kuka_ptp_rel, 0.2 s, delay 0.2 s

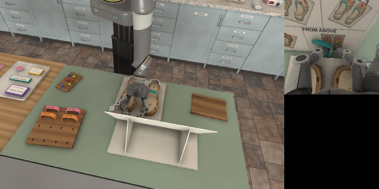R joints -52 64 4 119 48 -49 100, 434 381 48, 58 22 -79, 36 -93 0, 24, tips 0 -25 176, 30 124 157, 0 23 178, -30 123 159. Torso joints 959. Base. Camera 919 664 847, -59 -30 -75, -51 86 6

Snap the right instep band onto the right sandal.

PTP_REL {A1 0.01, A2 0.09, A3 -0.02, A4 -0.12, A5 -0.03, A6 0.05, A7 -0.03}
GRIP(22.7)
SET_thumb({thumb_x 0.0, thumb_y 1.9, thumb_z -0.5})
SET_middle({middle_x 0.0, middle_y -2.7, middle_z -0.1})
